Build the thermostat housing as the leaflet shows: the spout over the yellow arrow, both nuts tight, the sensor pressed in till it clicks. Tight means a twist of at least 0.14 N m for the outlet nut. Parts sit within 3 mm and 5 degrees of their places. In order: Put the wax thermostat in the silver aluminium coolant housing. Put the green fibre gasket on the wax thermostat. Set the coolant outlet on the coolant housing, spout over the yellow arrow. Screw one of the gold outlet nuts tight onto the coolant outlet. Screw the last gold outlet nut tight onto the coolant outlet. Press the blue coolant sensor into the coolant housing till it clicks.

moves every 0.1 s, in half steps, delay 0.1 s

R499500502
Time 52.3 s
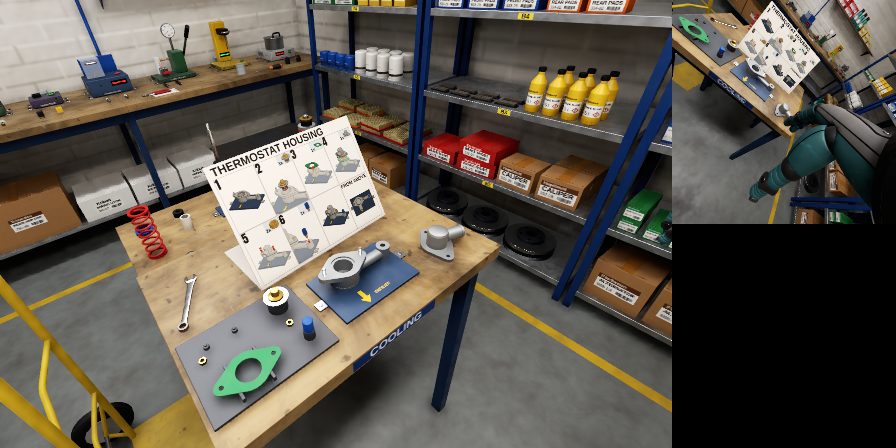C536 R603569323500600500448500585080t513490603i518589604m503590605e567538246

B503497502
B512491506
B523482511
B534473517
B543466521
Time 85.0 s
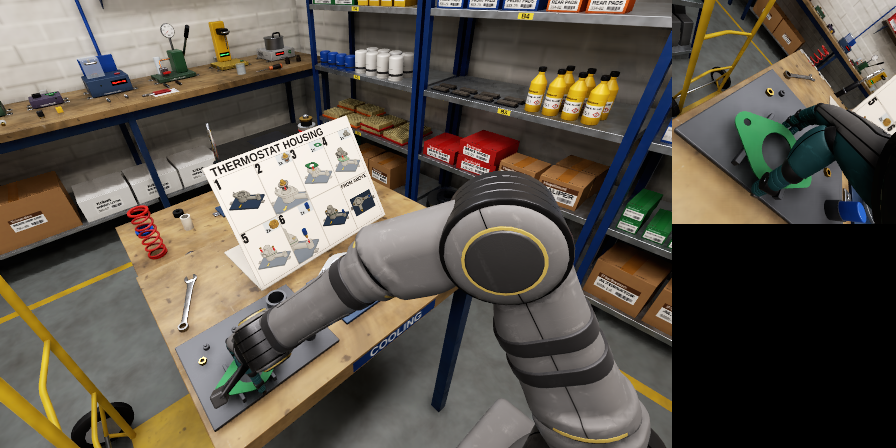C536 R456642340500600500437500578080t512492604i518584605m503585605e535546309

Rt500501500i500502500
hold
Rt500506501i499495501m500495500
hold
Rt500503500i500497500m500501500
Rt500505501i500498500m500501500
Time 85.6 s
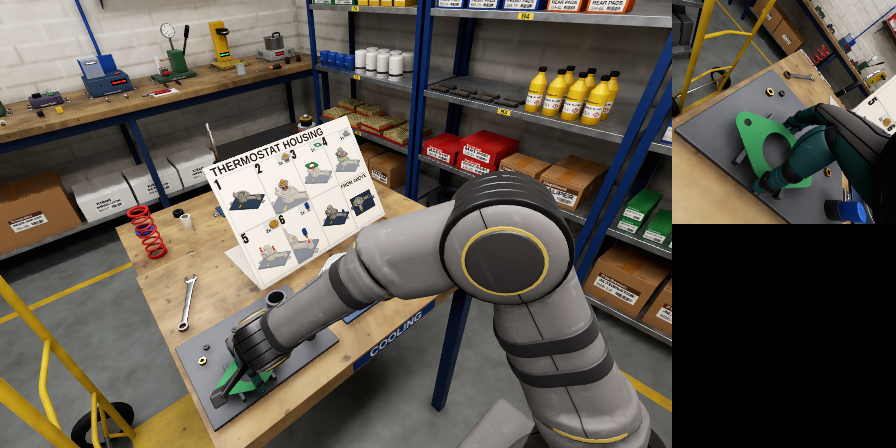C536 R456642340500600500437500578075t512495604i518583606m503583605e535546309

Rt500506501
Rt500506501i500496501m500498500
hold
hold
R502486501
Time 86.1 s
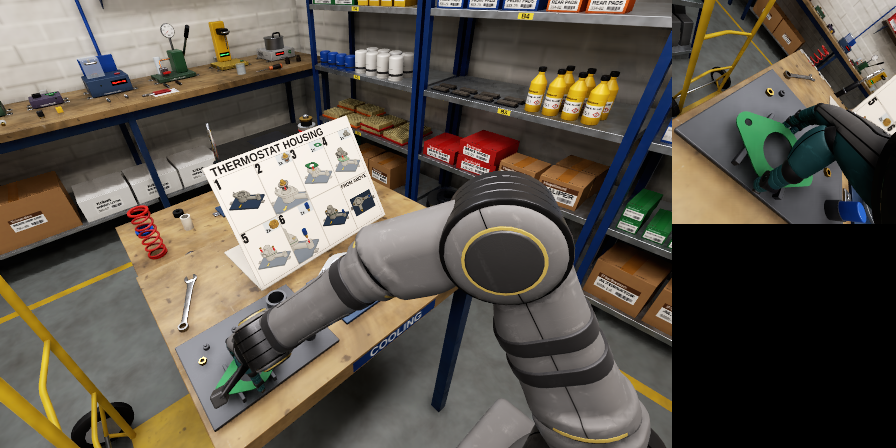C536 R456642340500600500437500578074t512496605i518583605m503584605e535546309

R506472506
R519450526
R538438549
R556434577500502500500
R569438594498502499500
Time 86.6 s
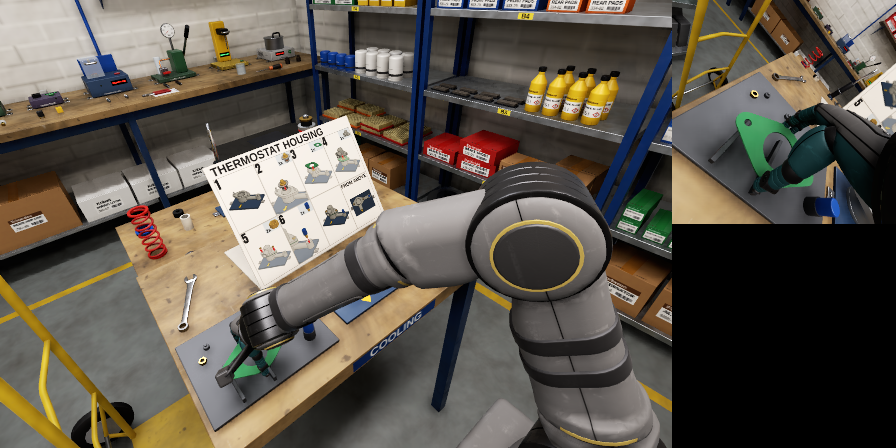C536 R460634344500600500437500578074t512496604i518583605m503584605e539544307

R579446605
R583452610
R583458612498502499500
R584464615
R584472615e541506537
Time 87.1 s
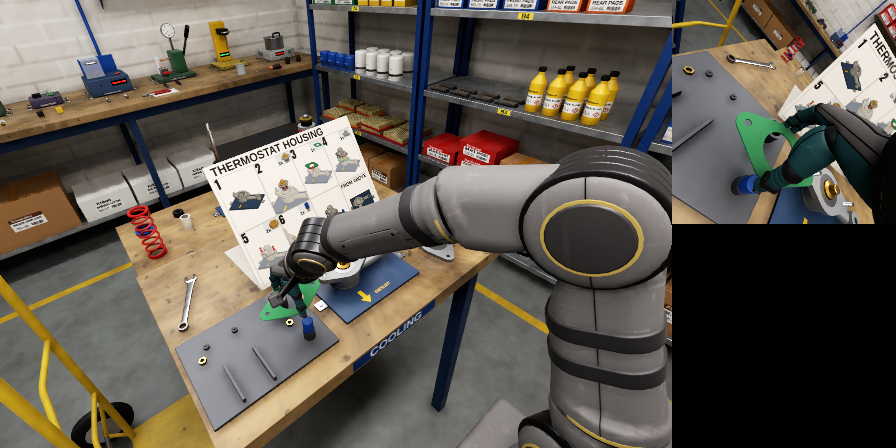C536 R476623366500600499438501579074t512496604i518583605m503584605e550541307

R587480615498500499500
R585490614
R582500607498502499500
R566518590
R551530569
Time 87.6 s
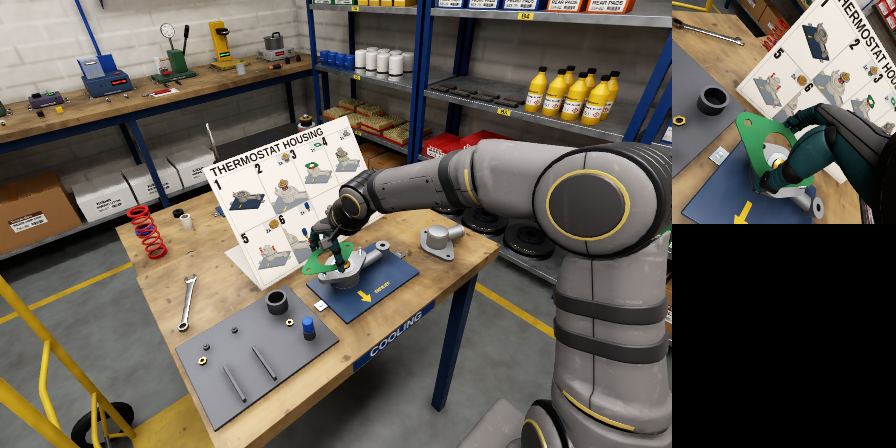C536 R492620388501600497439503579074t512496604i518583605m503584605e559543316

R530536542
R515530521
R506520506
R502510501
hold
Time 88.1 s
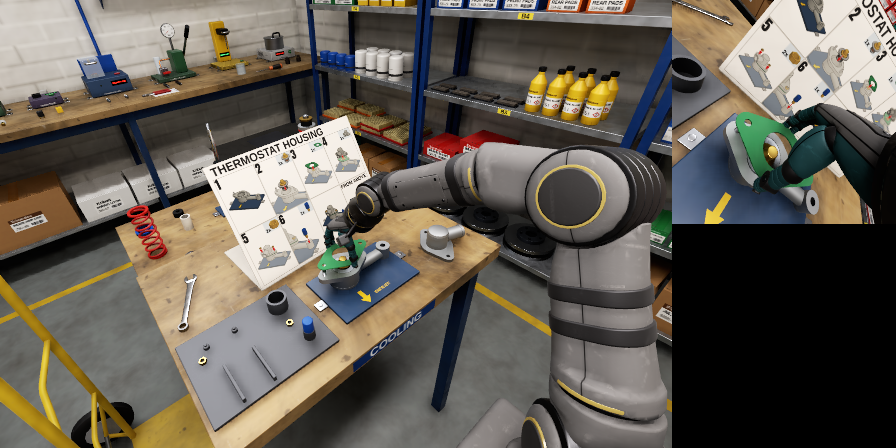C536 R499627397501600497439503579074t512496604i518583605m503584605e561547323

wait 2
R500500500501500503500t501505501i499496501
R498500499501502506500
R498504499501502506500
R498508499
R500512500
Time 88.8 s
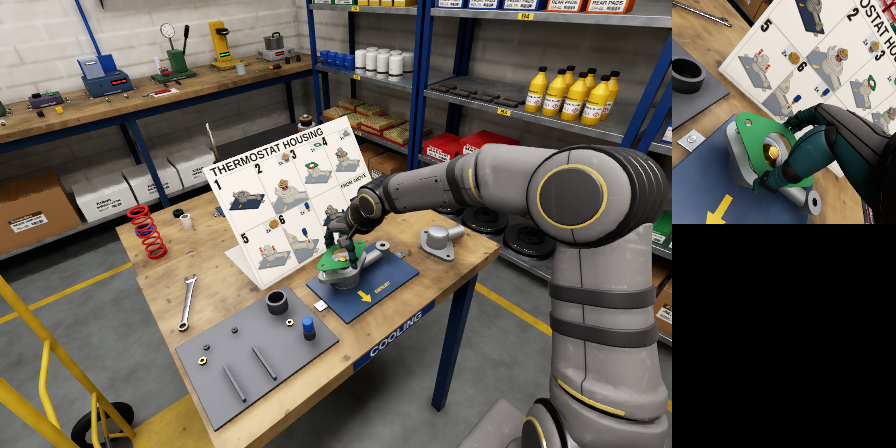C536 R499627397499600498440501580074t513496605i518583605m503584605e561547323

R500514500
R500512500
R500512500
R502512501
R502512501
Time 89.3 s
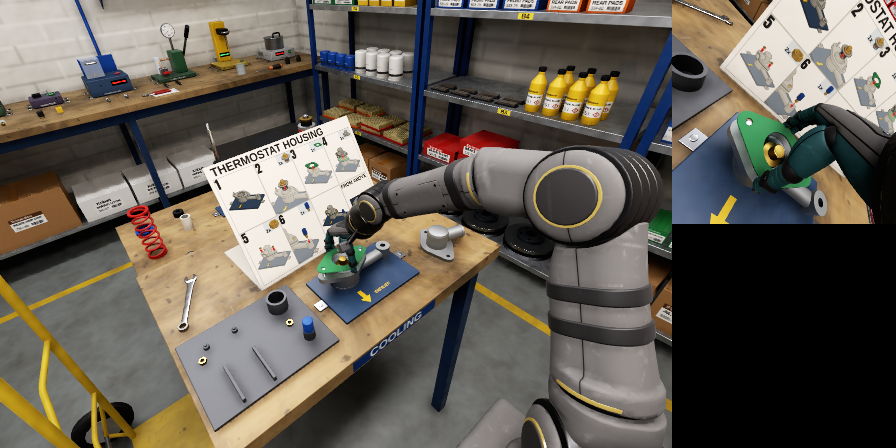C536 R499630397499600498440501580074t513496605i518583605m503584605e561547324

R500512500
R500512500
R500514500
R500514500
R500512500
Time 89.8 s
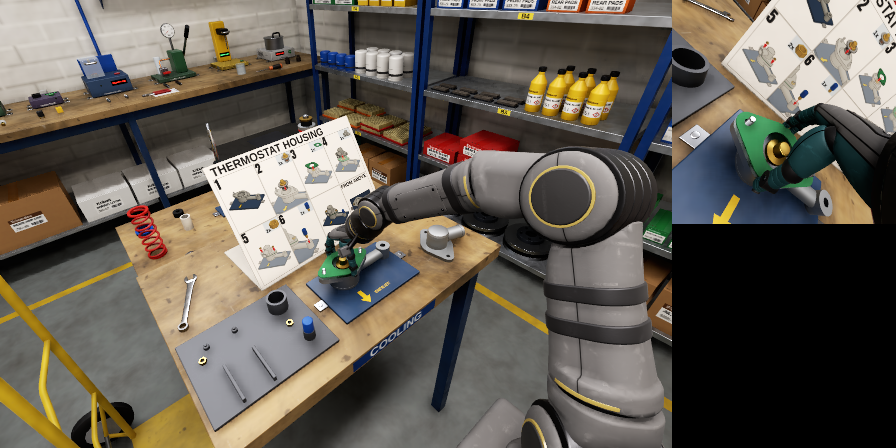C536 R499632397499600498440501580074t513496605i518583605m503584605e560548324

hold
hold
Rt499505500
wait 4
Rt500502500i500498500m500499500
Rt500500501i500499500m500499500
